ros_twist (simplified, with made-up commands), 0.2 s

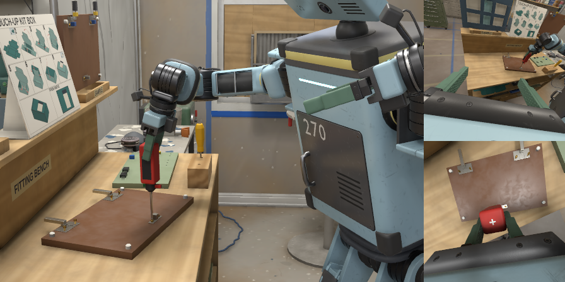R 425 -328 218, 20 -18 -96, -64 -77 1, 42. L 328 332 461, 61 -69 -39, -76 -66 -1, 110. Base. Camera 790 1025 600, -36 -90 -24, -93 37 0

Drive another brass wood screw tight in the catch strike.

right_twist: {linear: {x: 0.001, y: 0.000, z: -0.004}, angular: {x: 0.00, y: 0.00, z: 0.00}}
right_gripper: {position: 0.033}
left_twist: {linear: {x: 0.000, y: 0.000, z: 0.000}, angular: {x: 0.00, y: 0.00, z: 0.00}}
left_gripper: {position: 0.110}
cmd_vel: {linear: {x: 0.000, y: 0.000}, angular: {z: 0.00}}
